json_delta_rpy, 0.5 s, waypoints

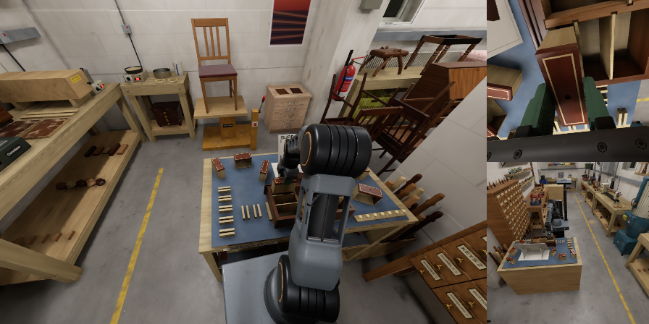R 466 -139 966, 0 0 -100, -100 6 0, 36. Base. Head -11 45. Camera 20 151 1562, 70 -14 -70, -19 -98 0

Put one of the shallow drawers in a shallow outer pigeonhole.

{"arm": {"position": {"x": 0.3, "y": 0.0, "z": -44.7}, "rotation": {"roll": 0.1, "pitch": 0.5, "yaw": 0.0}, "grip": 0.28}, "base": {"forward": 0.1, "left": 0.0, "turn_left": 0.0}}
